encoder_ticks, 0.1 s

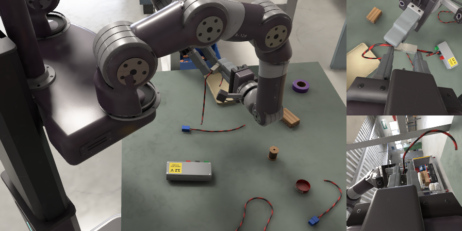R joints 19 71 25 79 -95 -91 94, 458 -93 220, 25 97 1, 1 1 -100, 15. L joints -17 11 83 58 -91 -38 41, 428 -69 219, 17 -69 -70, -97 -23 -1, 42. Torso joints 925. Base. Camera -257 -712 908, 46 55 -69, 76 -65 -1
2268,2861,2334,2942,968,1014,3121,15,1852,2172,2994,2706,1017,1617,2510,42,925,0,0,2048

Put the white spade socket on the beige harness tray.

2270,2861,2335,2943,967,1013,3120,7,1854,2177,2989,2704,1015,1615,2512,32,925,0,0,2048
